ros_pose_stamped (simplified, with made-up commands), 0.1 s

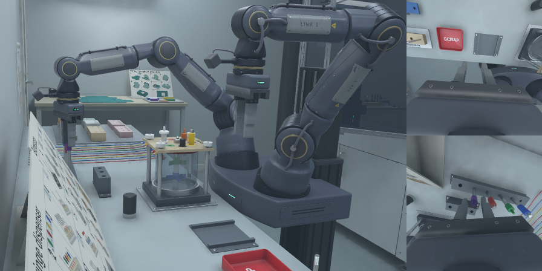R 630 -183 153, -1 0 -100, 34 -94 0, 30. L 309 341 280, 0 0 -100, 0 -100 0, 34. Base. Camera 722 1091 432, -38 -90 -19, -92 38 5
right_pose: {position: {x: 0.6298, y: -0.1826, z: 0.1533}, orientation: {x: 0.985, y: 0.171, z: -0.003, w: 0.000}}
right_gripper: {position: 0.0305}
left_pose: {position: {x: 0.3086, y: 0.3406, z: 0.2800}, orientation: {x: 1.000, y: 0.000, z: 0.000, w: 0.000}}
left_gripper: {position: 0.0336}
base: {forward: 0.0000, left: 0.0000, turn_left: 0.000}

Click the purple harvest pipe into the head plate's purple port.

right_pose: {position: {x: 0.6295, y: -0.1819, z: 0.1425}, orientation: {x: 0.984, y: 0.176, z: 0.000, w: -0.002}}
left_pose: {position: {x: 0.3087, y: 0.3406, z: 0.2800}, orientation: {x: 1.000, y: 0.000, z: -0.001, w: 0.000}}
base: {forward: 0.0000, left: -0.0001, turn_left: 0.000}
